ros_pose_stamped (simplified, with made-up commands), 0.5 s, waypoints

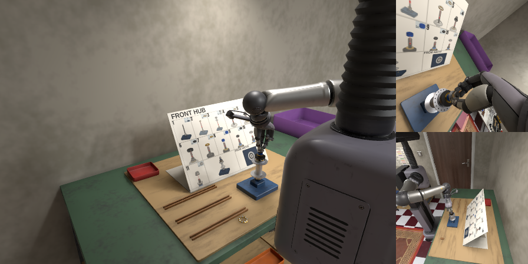R 395 -357 184, -1 0 -100, 10 -99 0, 10, tips 12 27 104, 20 50 105, 5 49 105, -8 34 54. Base. Camera -15 343 549, 67 -65 -37, -70 -72 -1
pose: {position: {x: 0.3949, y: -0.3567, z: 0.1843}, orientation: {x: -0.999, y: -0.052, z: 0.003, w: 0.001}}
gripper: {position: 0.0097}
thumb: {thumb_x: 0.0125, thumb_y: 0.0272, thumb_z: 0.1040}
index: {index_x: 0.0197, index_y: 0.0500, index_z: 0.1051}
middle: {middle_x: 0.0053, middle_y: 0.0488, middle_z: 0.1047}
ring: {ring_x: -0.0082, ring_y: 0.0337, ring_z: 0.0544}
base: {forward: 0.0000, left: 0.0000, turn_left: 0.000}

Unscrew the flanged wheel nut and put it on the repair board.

pose: {position: {x: 0.3949, y: -0.3567, z: 0.1851}, orientation: {x: -0.827, y: -0.562, z: 0.000, w: 0.005}}
gripper: {position: 0.0000}
thumb: {thumb_x: 0.0134, thumb_y: 0.0391, thumb_z: 0.1007}
index: {index_x: 0.0190, index_y: 0.0421, index_z: 0.1032}
middle: {middle_x: 0.0047, middle_y: 0.0421, middle_z: 0.1024}
ring: {ring_x: -0.0082, ring_y: 0.0337, ring_z: 0.0511}
base: {forward: 0.0001, left: 0.0001, turn_left: 0.000}
